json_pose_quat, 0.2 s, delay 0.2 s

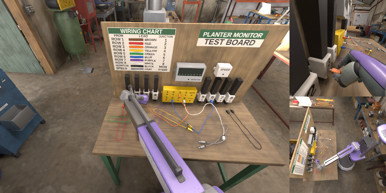R 815 -3 935, 53 -26 -81, -31 -94 10, 0, tips 14 40 121, 16 63 122, 7 33 70, -8 28 63, -17 31 56. Base. Camera 38 156 1692, 73 -14 -67, -19 -98 0
{"arm": {"position": [0.815, -0.003, 0.935], "rotation": [0.096, 0.941, -0.135, 0.294], "gripper": 0.000, "thumb": [0.014, 0.040, 0.121], "index": [0.016, 0.063, 0.122], "middle": [0.007, 0.033, 0.070], "ring": [-0.008, 0.028, 0.063], "little": [-0.017, 0.031, 0.056]}, "base": [0.000, 0.000, 0.000]}

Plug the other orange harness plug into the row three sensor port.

{"arm": {"position": [0.821, -0.001, 0.935], "rotation": [0.112, 0.932, -0.189, 0.287], "thumb": [0.020, 0.070, 0.103], "index": [0.022, 0.028, 0.107], "middle": [0.007, 0.032, 0.069], "little": [-0.017, 0.031, 0.057]}}
